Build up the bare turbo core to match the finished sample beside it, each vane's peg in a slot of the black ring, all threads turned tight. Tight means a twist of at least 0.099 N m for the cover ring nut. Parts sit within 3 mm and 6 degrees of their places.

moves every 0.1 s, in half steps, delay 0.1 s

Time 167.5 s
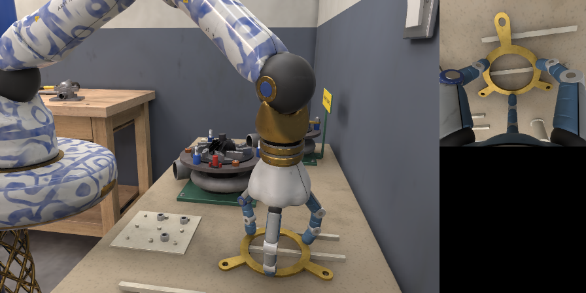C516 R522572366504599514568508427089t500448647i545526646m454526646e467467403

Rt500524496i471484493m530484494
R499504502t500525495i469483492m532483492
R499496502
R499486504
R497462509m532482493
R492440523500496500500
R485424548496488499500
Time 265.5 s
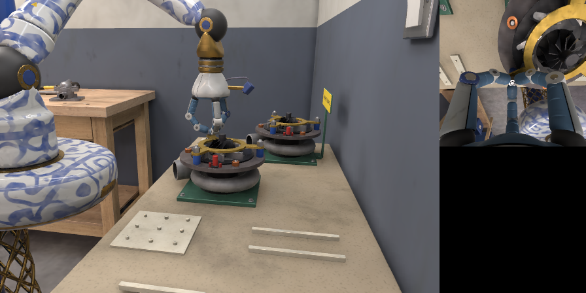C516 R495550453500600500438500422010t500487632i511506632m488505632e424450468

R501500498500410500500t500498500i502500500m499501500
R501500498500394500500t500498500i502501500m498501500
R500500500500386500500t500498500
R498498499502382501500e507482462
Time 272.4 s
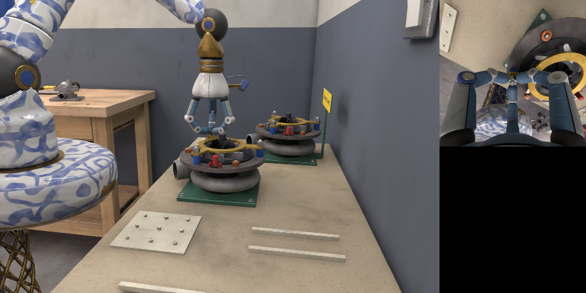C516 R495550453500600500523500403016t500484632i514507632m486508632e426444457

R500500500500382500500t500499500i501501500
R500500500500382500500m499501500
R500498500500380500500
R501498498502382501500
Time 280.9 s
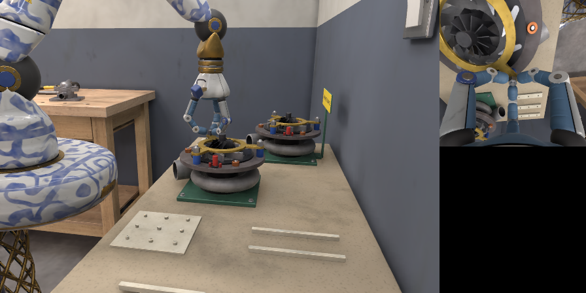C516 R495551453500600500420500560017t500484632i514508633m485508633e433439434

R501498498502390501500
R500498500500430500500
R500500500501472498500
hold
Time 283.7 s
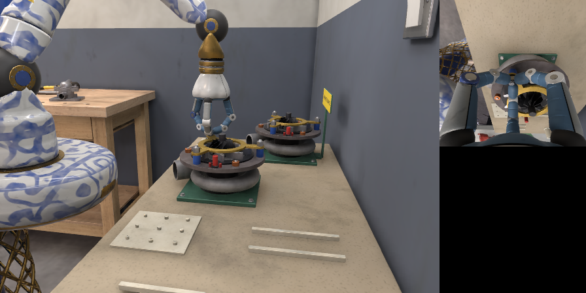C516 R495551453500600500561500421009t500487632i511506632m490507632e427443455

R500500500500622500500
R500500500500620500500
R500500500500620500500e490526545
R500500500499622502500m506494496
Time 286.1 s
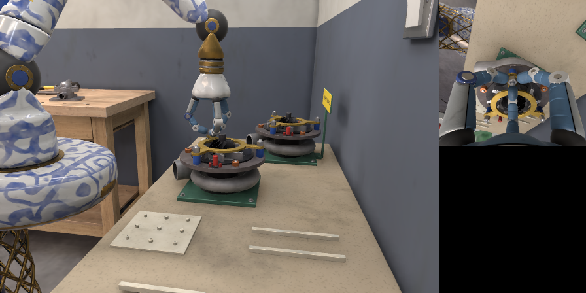C516 R495551453500600500600500499018t500483632i515508632m485508633e429441447

R498500499500384500500e504496478
R500498500500384500500
R500498500502382501500
R500500500502382501500
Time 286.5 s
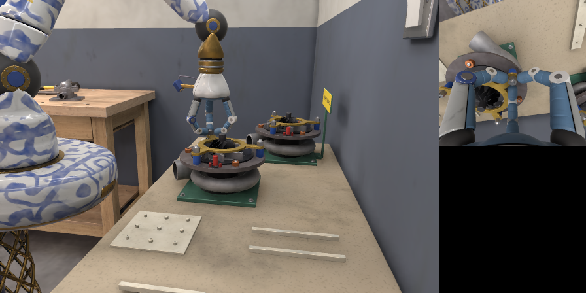C516 R495551453500600500559500581019t500483632i515508632m485508633e431440442

R500500500500384500500
R500500500500382500500e506496483
R500500500500382500500
R500500500502382501500
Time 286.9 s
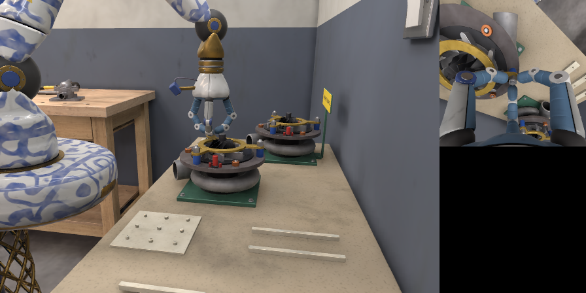C516 R495551454500600499479501598019t500483632i515508632m485508633e432439438

R500500500502382501500
R501498498500382500500
R500498500501382498500
R500500500502382501500e503498486
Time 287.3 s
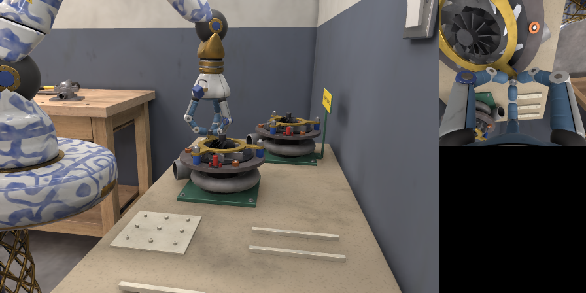C516 R495551454501600500413501549019t500483632i515508632m485508633e434438433

R500500500502390501500
R500500500500428500500
hold
hold
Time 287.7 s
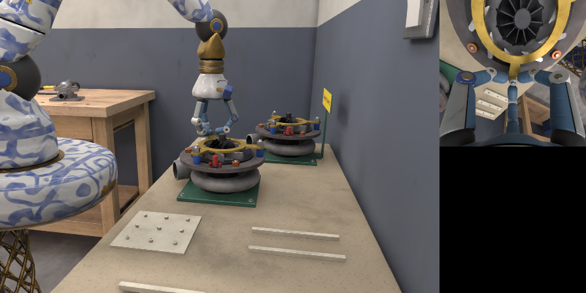C516 R495551453500600500400500509019t500483632i515508632m485508633e434438431

hold
Rt500505500i496498500m505498500
R498500499500504500500
R498500499500514500500t500505500i496498500m505498500
R498498499500526500500t500504500i496498500m501500500
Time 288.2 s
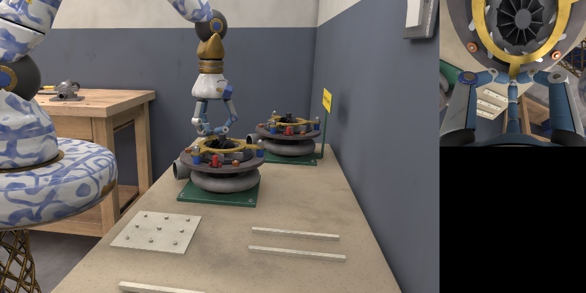C516 R495551454500600500401500513011t500487633i512507633m489507633e434438431

R500498500500548500500t500502498i496498497m504497497
R500500500500572500500t500508494i489494491m512493490
R500500500500594500500t500512490i483491485m518489484
R500498500500606500500t500514489i481490483m519488482
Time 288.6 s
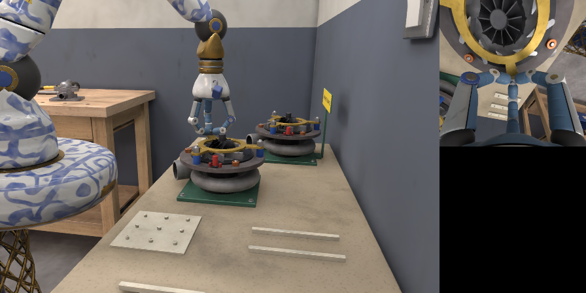C516 R495551454500600500418500557008t500488632i511506632m490506632e434438433

R500498500500612500500m519489483
R500498500498614499500e491502524
R500498500498614499500
R500498500500614500500
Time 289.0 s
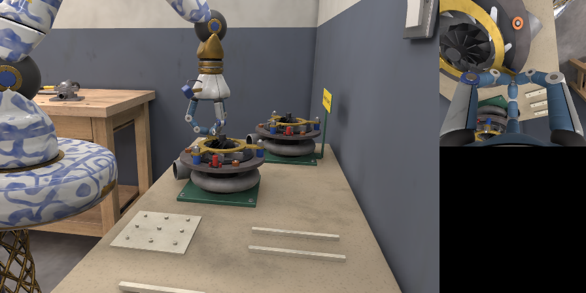C516 R495551453501600500485501599008t500488632i511506632m490506632e432439437

R498498499500614500500
R498498499499614502500
R500498500499614502500e492504527
R500498500500614500500
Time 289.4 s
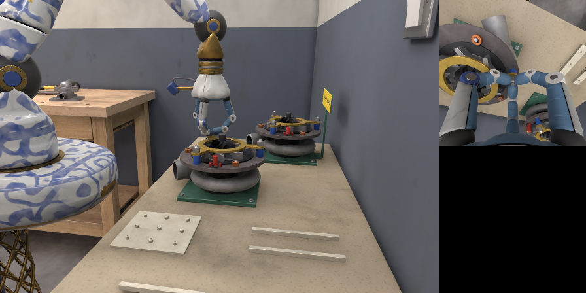C516 R495551453500600500554500584008t500488632i511506632m490506632e431439441

R500498500498614499500
R500498500500612500500
R500496500500612500500
R498496499500614500500e492508529
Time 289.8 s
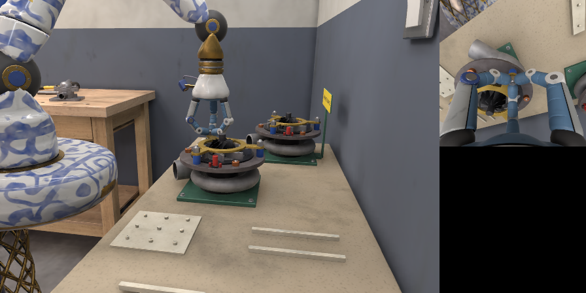C516 R495551453500600500600500509008t500488632i511506632m490506632e429440446

R500496500499614502500
R500496500499614502500
R500496500500614500500
R500498500498614499500
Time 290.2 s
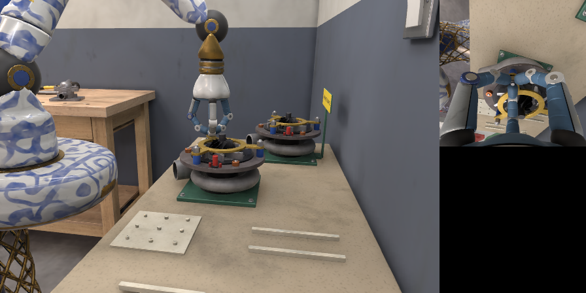C516 R495551453499600500581501441008t500488632i510506632m490506632e428442452

R500496500498612499500e489516536
R500496500500610500500
R500496500500602500500
R500496500500590500500
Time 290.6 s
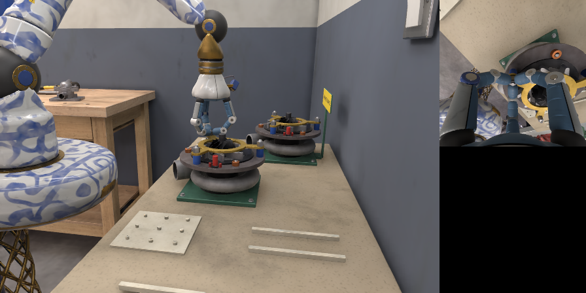C516 R495551453500600500506500400008t500488632i511506632m490506632e426445459

R500496500500568500500
R500496500500550500500e494512521
R500496500500542500500t500512490i483490485m517489485
R500496500500542500500t500513490i482490484m518489484
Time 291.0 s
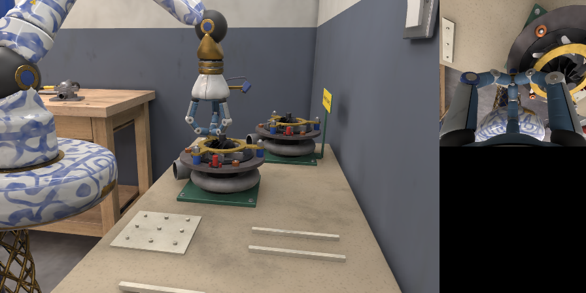C516 R495551453500600501469501405008t500488632i511506632m490506632e425448464

R500496500500542500500t500514489i481489483m519488483
R500498500499540502500
R500498500500532500500
R500498500500522500500
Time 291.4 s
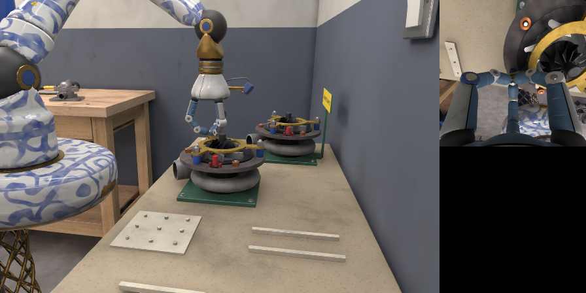C516 R495551453500600501441500419008t500488632i511506632m490507633e424450466

R500498500500514500500
R500500500500494500500
hold
hold
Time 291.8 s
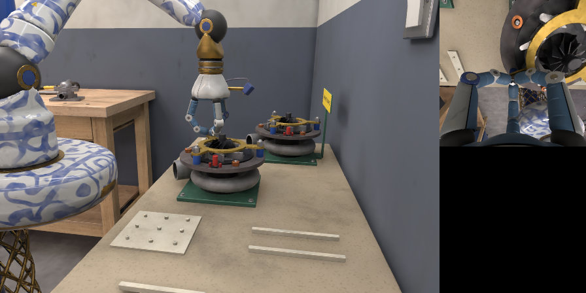C516 R495551453500600501441501419008t500488632i511506632m490507633e424449466

hold
hold
Rt500508494i488494491m511492491
Rt500501499i498499499m501499499
Rt500499500i501500500m499500500
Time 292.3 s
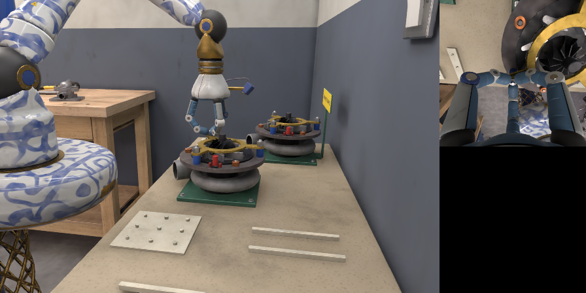C516 R495551453500600501441501419009t500488632i511505633m490507633e424449466

R500496500t500498500i501501500m499501500
R500478500t500498500i502501500m498501500
R498458499500498500500t500497500i502501500m498501500
R490444503500478500500t500493500i506504500m493504500
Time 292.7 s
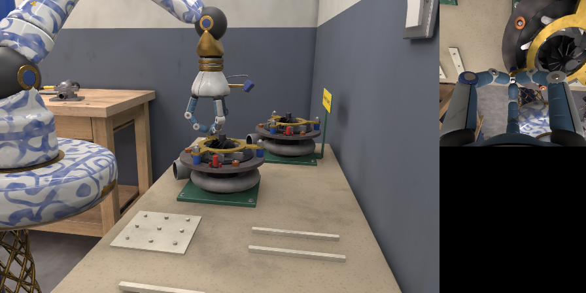C516 R495545453500600501442501418015t500484633i514507633m488508633e422448465

R481440506500454500500t500490500i508506499m490505499
R476442506500432500500i507505500
R476446508500416500500i504503500m495502500
R478448509500408500500
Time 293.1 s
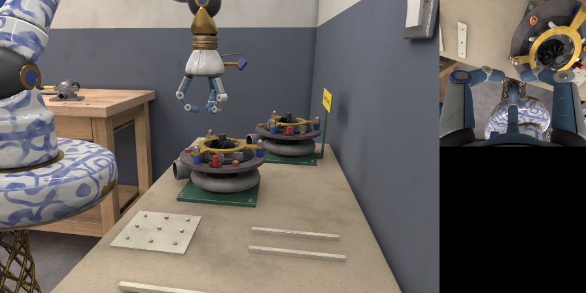C516 R490535455500600501482501402033t500476632i521512633m479512632e415440455

R478448509500408500500e475470444
R476448508499408502500
R476450508499408502500
R476450508500408500500
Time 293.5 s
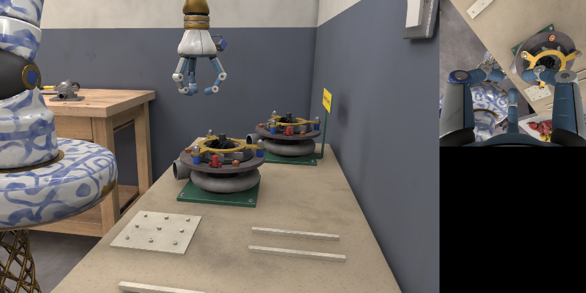C516 R486524457500600500547500412034t500475633i522512633m479513633e410434442

R476450508500412500500
R478454507500434500500
R483460507499458502500
R488476504499480502500
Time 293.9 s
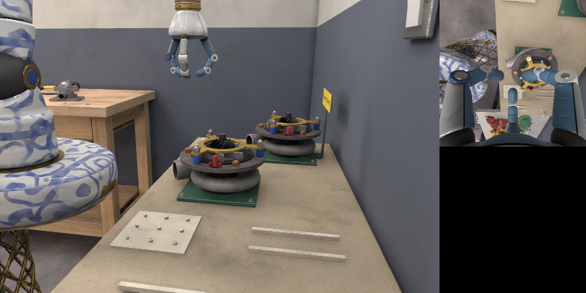C516 R481515458500600500583500444034t500475633i522512633m479513633e407430431

hold
R500500500
hold
hold
